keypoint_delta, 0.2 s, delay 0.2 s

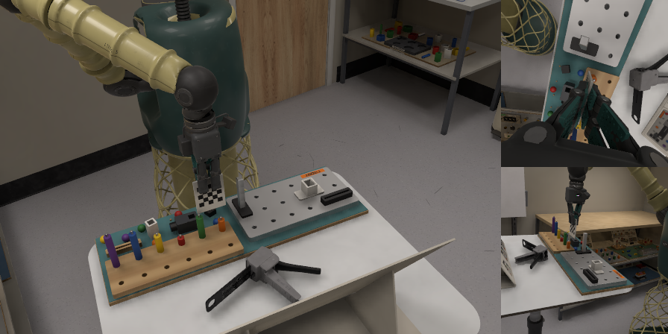R -130 627 813, -1 100 0, 40 0 -92, 3. Camera 785, -3 59 81, 100 6 0

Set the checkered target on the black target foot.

R596499526505501494501501503
